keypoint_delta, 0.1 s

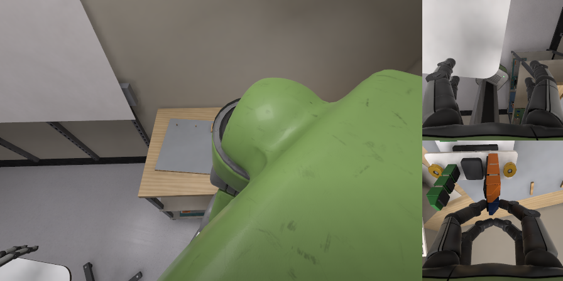R 241 600 476, 20 88 42, -91 0 41, 16, tips 19 -15 146, 18 17 147, -18 7 142, -18 -5 142. L -581 600 -71, 0 100 0, 5 0 100, 126, tips 18 74 147, 18 -74 147, -18 -74 147, -18 74 147. Base. Head -56 55. Camera 802, 0 82 57, 100 0 0

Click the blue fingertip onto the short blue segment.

R500499500495500501504500497t500499500m500500500r500500500 L500500500500500500500500500 B500500500
